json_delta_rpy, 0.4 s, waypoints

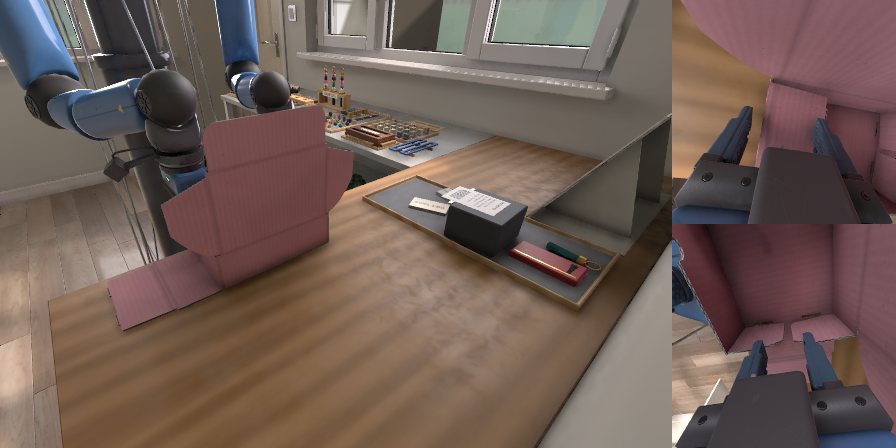R 434 -84 842, -4 -3 -100, 100 -1 -3, 46. L 461 123 847, 52 -7 -85, -1 -100 7, 75. Base. Camera 963 -205 1158, -66 54 -53, 64 77 0

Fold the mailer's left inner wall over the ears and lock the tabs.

{"right": {"position": {"x": -0.5, "y": -1.6, "z": -7.5}, "rotation": {"roll": -0.2, "pitch": 0.5, "yaw": 0.0}, "grip": 0.50}, "left": {"position": {"x": 2.6, "y": 5.3, "z": -35.7}, "rotation": {"roll": 3.9, "pitch": -1.0, "yaw": 0.0}, "grip": 0.53}, "base": {"forward": 0.0, "left": -0.1, "turn_left": 0.0}}
